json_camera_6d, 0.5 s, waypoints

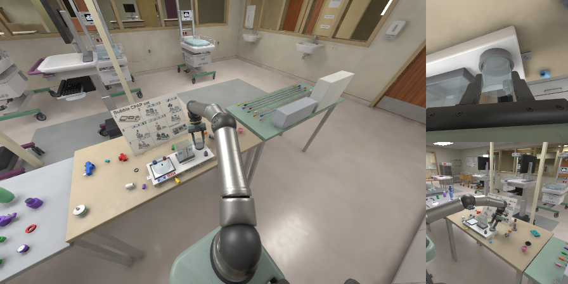R -89 3 910, 14 95 26, 96 -20 21, 47. Base. Camera 705, 0 -72 -69
{"arm": {"position": [-0.089, 0.003, 0.910], "rotation": [-0.257, -0.224, 0.940, 0.957, -0.196, 0.215], "gripper": 0.047}, "base": [0.000, 0.000, 0.000]}

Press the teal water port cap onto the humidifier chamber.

{"arm": {"position": [-0.089, -0.003, 0.907], "rotation": [-0.257, -0.224, 0.940, 0.957, -0.196, 0.215], "gripper": 0.062}, "base": [0.000, 0.000, 0.000]}
